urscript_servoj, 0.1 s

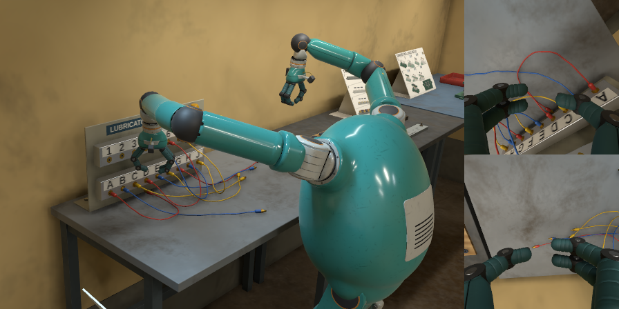R joints 105 77 -63 98 108 -106 -41, 452 -277 303, 5 0 -100, 1 100 0, 24, tips 0 -21 129, 12 20 130, -12 20 130. L joints 108 78 -96 85 111 -78 -111, 530 348 172, 6 -7 -100, 73 68 -1, 34, tips 0 26 130, 12 -25 131, -12 -25 131. Torso joints 472. Base. Camera -704 1385 861, 61 -70 -36, -74 -67 5
servoj([1.8288, 1.3475, -1.1025, 1.7174, 1.8821, -1.8452, -0.7091]) # right
rq_move(206) # right
set_thumb([0.000, -0.021, 0.129]) # right
set_index([0.012, 0.020, 0.130]) # right
set_middle([-0.012, 0.020, 0.130]) # right
servoj([1.8768, 1.3537, -1.6679, 1.4798, 1.9322, -1.3622, -1.9307]) # left
rq_move(186) # left
set_thumb([0.000, 0.026, 0.130]) # left
set_index([0.012, -0.025, 0.131]) # left
set_middle([-0.012, -0.025, 0.131]) # left
set_torso([0.472])
set_base([0.000, 0.000, 0.0000])

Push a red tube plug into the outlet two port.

servoj([1.8285, 1.3467, -1.1030, 1.7165, 1.8815, -1.8453, -0.7093]) # right
servoj([1.8346, 1.3828, -1.6342, 1.5413, 1.9251, -1.3587, -2.1559]) # left
set_index([0.012, -0.025, 0.130]) # left
set_base([0.000, 0.000, -0.0001])
